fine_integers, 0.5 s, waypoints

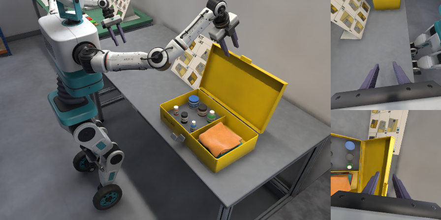R 626 -512 387, 50 0 -87, 87 1 50, 48. L 409 243 172, 10 -52 -85, -98 -18 0, 51. Base. Camera -256 -1285 994, 42 63 -65, 83 -56 -1
62597,-51245,38712,19242,19361,5119,4848,40883,24274,17226,20878,-17484,5998,5102,0,0,0

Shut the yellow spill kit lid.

63467,-51227,37063,19201,19318,5131,4848,40884,24287,17218,20875,-17480,6000,5102,16,9,5
